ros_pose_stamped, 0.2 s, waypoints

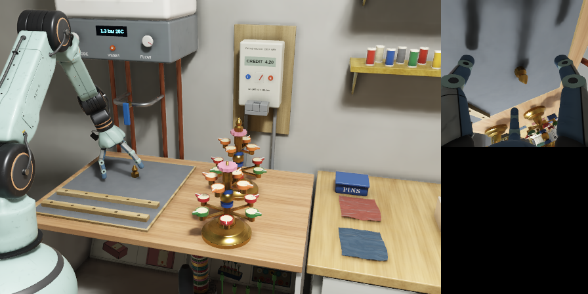R 528 -1 63, 18 -29 -94, 62 -71 34, 142, tips 0 -82 147, 70 41 147, -71 41 147. Base. Camera -695 -660 676, 90 23 -38, 25 -97 0
pose: {position: {x: 0.5284, y: -0.0006, z: 0.0631}, orientation: {x: 0.923, y: 0.344, z: 0.034, w: 0.171}}
gripper: {position: 0.1421}
thumb: {thumb_x: 0.0000, thumb_y: -0.0825, thumb_z: 0.1466}
index: {index_x: 0.0704, index_y: 0.0408, index_z: 0.1471}
middle: {middle_x: -0.0707, middle_y: 0.0409, middle_z: 0.1469}
base: {forward: 0.0000, left: 0.0000, turn_left: 0.000}

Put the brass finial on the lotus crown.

pose: {position: {x: 0.5255, y: -0.0098, z: 0.0648}, orientation: {x: 0.919, y: 0.365, z: 0.025, w: 0.148}}
gripper: {position: 0.1186}
thumb: {thumb_x: 0.0000, thumb_y: -0.0666, thumb_z: 0.1465}
index: {index_x: 0.0568, index_y: 0.0326, index_z: 0.1466}
middle: {middle_x: -0.0561, middle_y: 0.0328, middle_z: 0.1464}
base: {forward: 0.0006, left: 0.0004, turn_left: 0.000}
